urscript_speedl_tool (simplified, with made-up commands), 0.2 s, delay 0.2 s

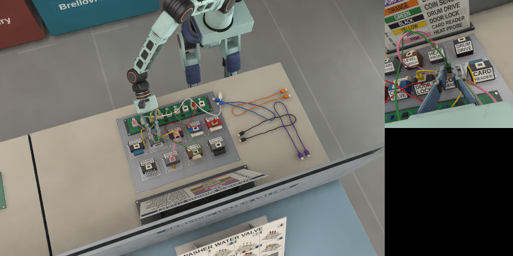R -120 1471 546, 25 62 -74, -95 0 -33, 15. Base. Camera 1550, 3 93 37, 100 -3 0

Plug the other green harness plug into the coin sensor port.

speedl(in_tool([-0.012, -0.010, -0.016, 0.00, 0.00, 0.00]), a=5)
rq_move(255)
set_base([0.000, 0.000, 0.00])
